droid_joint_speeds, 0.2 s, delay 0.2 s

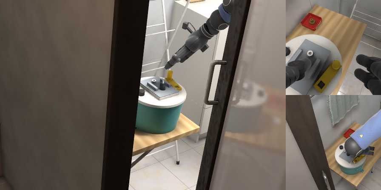R joints 131 29 -137 127 -78 -8 -38, 698 -327 255, 34 -46 -82, -82 -57 -2, 86, tips 0 -55 177, 15 54 178, -15 54 178. Torso joints 634. Base. Camera 1647 1129 1083, -42 -75 -50, -89 44 10

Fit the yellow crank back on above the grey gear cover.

[0.00, 0.00, 0.00, 0.01, 0.00, -0.01, 0.01, 0.43, 0.000, 0.000, 0.000, 0.000, 0.000, 0.000, 0.000, 0.000, 0.000, 0.001, 0.000, 0.000, 0.00]
